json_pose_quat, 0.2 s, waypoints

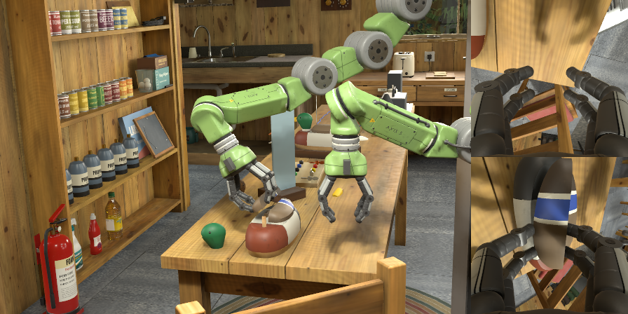R 559 -105 901, -39 35 -85, -65 56 52, 35, tips 19 -25 146, 18 26 145, -18 24 145, -18 -25 145. L 440 102 910, 2 1 -100, -89 45 -1, 43, tips 18 30 147, 18 -29 147, -18 -29 146, -18 30 147. Base. Camera 1131 1282 1375, -34 -91 -23, -93 35 -4
{"right": {"position": [0.559, -0.105, 0.901], "rotation": [0.107, 0.399, -0.876, -0.249], "gripper": 0.035, "thumb": [0.019, -0.025, 0.146], "index": [0.018, 0.026, 0.145], "middle": [-0.018, 0.024, 0.145], "ring": [-0.018, -0.025, 0.145]}, "left": {"position": [0.440, 0.102, 0.910], "rotation": [0.010, -0.526, 0.851, 0.000], "gripper": 0.043, "thumb": [0.018, 0.030, 0.147], "index": [0.018, -0.029, 0.147], "middle": [-0.018, -0.029, 0.146], "ring": [-0.018, 0.030, 0.147]}, "base": [0.000, 0.000, 0.000]}

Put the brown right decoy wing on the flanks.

{"right": {"position": [0.556, -0.102, 0.895], "rotation": [0.104, 0.406, -0.872, -0.252], "gripper": 0.020, "thumb": [0.019, -0.005, 0.138], "index": [0.018, -0.002, 0.135], "middle": [-0.018, -0.004, 0.134], "ring": [-0.018, 0.003, 0.135]}}
